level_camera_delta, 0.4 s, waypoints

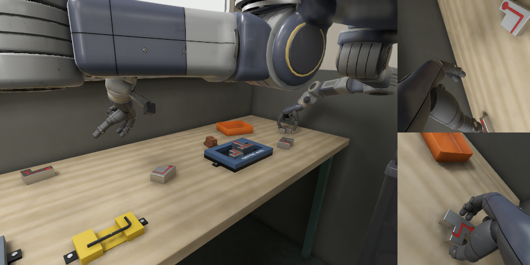R 486 342 1143, 0 100 0, -83 0 56, 57, tips 15 10 125, 24 83 126, 6 81 126, -10 40 66, -22 39 60. L -251 210 603, -64 77 1, -30 -24 -92, 88, tips 15 5 125, 24 -99 125, 6 -98 125, -10 -40 66, -22 -39 59. Base. Camera 377, 1 32 95, 100 -2 0

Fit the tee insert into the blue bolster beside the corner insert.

R500503500500500500477t500506500i500490500m500493499r500500499l500500500 L500500500500500500501t500502500i500500500m500500500r500500500l501500499
